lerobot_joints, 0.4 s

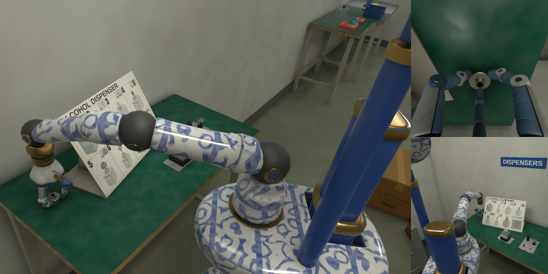R joints -9 73 -33 47 34 67 -47, 692 -33 16, 0 0 -100, 86 51 0, 35, tips 0 -25 146, 22 13 146, -23 13 146. Torso joints 533. Base. Camera 226 635 792, 1 -82 -57, -99 -8 10
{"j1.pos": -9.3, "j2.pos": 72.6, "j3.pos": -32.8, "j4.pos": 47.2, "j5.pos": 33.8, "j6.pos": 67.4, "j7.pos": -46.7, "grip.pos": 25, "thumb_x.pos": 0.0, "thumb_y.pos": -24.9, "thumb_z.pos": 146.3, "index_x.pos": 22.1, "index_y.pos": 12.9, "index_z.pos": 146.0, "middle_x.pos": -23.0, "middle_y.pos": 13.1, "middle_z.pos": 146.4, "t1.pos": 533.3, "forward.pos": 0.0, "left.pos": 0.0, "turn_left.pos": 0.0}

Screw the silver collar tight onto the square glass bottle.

{"j1.pos": -10.3, "j2.pos": 71.7, "j3.pos": -35.0, "j4.pos": 48.0, "j5.pos": 35.6, "j6.pos": 68.6, "j7.pos": -47.5, "grip.pos": 14, "thumb_x.pos": 0.0, "thumb_y.pos": -13.8, "thumb_z.pos": 142.3, "index_x.pos": 8.6, "index_y.pos": 5.8, "index_z.pos": 140.4, "middle_x.pos": -8.3, "middle_y.pos": 5.2, "middle_z.pos": 139.7, "t1.pos": 533.6, "forward.pos": -0.1, "left.pos": 0.0, "turn_left.pos": 0.0}
